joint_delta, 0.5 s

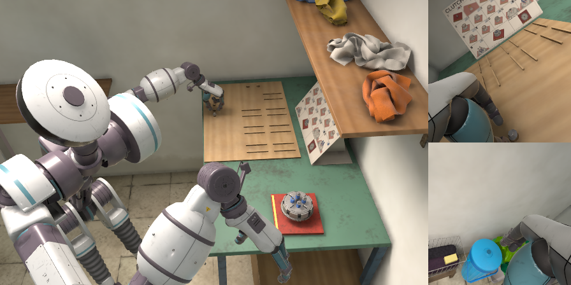R joints 108 14 -58 105 52 -114 70, 687 100 458, 0 0 -100, 100 0 0, 119, tips 21 -14 152, 30 130 154, 6 130 155. L joints -37 11 87 97 81 -65 -34, -137 833 58, -1 0 -100, -75 -67 1, 10, tips 21 -36 153, 24 -79 155, 9 -54 92. Torso joints 473. Base. Camera 959 -336 1351, -50 52 -69, 75 66 -4

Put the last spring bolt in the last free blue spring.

Rt500500500 L512491487502497509490500t500500500i500501500m500500500 B500500500
